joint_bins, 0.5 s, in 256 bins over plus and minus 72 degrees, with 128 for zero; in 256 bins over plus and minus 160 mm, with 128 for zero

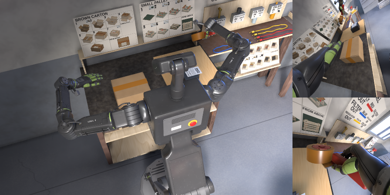R joints 104 55 -111 67 -118 60 -114, 635 -502 305, 10 -7 -99, 74 -67 12, 10, tips 30 26 126, 21 58 125, 5 43 112, -12 28 84, -18 22 76. L joints 40 77 -34 87 124 -70 -65, 456 386 272, 11 -21 -97, -44 87 -23, 29, tips 56 -104 74, 27 -143 97, 4 -153 102, -18 -145 97, -40 -124 85. Torso joints 470. Base. Camera -690 320 1481, 62 -15 -77, -31 -95 -6

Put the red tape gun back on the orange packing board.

132 127 124 128 131 127 128 0 128 128 128 128 128 128 128 128 128 128 128 128 128 128 128 131 129 126 128 129 127 129 78 128 128 128 128 128 128 128 128 128 128 128 128 128 128 128 106 128 128 128
